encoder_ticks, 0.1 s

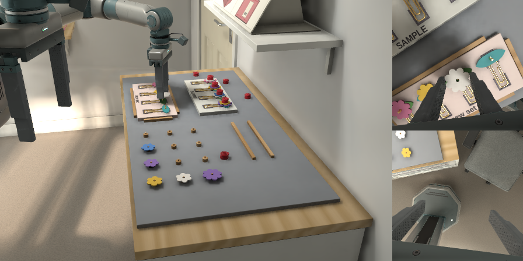R joints 119 46 -83 129 -56 98 -93, 396 -195 311, 0 0 -100, 0 -100 0, 128. L joints 65 89 -69 118 88 -87 26, 424 537 63, 0 0 -100, -5 -100 0, 49. Torso joints 692. Base. Camera 753 -792 616, -14 88 -46, 99 15 -1
3402,2571,1106,3519,1407,3163,990,128,2789,3060,1267,3385,3046,1058,2340,49,692,0,0,2048

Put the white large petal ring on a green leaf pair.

3402,2571,1106,3519,1407,3163,990,128,2786,3060,1264,3386,3043,1063,2340,46,692,0,0,2048
